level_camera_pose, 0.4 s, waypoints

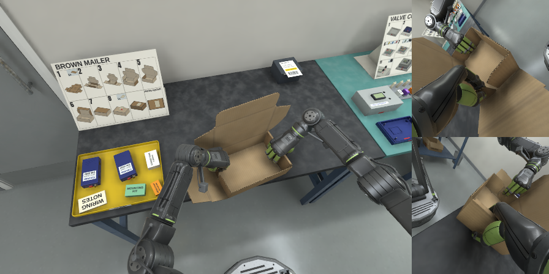R 283 831 424, -12 99 -6, -84 -13 -52, 6, tips 19 30 125, 21 52 123, 4 49 120, -13 48 111, -25 46 107. L 37 794 368, -5 99 16, -96 -1 -27, 0, tips 16 -38 124, 23 -50 125, 7 -50 126, -10 -43 56, -22 -42 51. Base. Camera 848, -1 84 54, 100 1 0
R571708356488599494416487448006t500500500i500500500m500500500r500500500l500500500 L509698342495599516404499473000t500500500i500500500m500500500r500500500l500500500 B500500500

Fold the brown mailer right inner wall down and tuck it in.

R571710355489599493415487448000t500503500i500498499m500499499r500499499l501499499 L509699342495599516404500473000t503461477i493524485m498513493l501500500
